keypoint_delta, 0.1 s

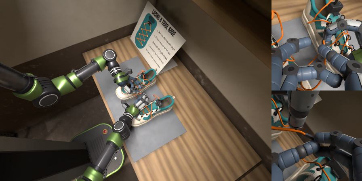R 59 660 271, 66 -19 73, 27 -84 -47, 0, tips 0 -4 129, 12 5 132, -12 3 130. L 11 659 300, 75 57 -34, -22 -26 -94, 0, tips 0 10 146, 12 -18 146, -12 22 98. Base. Camera 800, 0 91 41, 100 0 0

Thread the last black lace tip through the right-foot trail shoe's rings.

R500500500499503502501496498t500503498i500496498m500497498 L503497489501501508496506507t500500500i500500500m500500500 B500500500
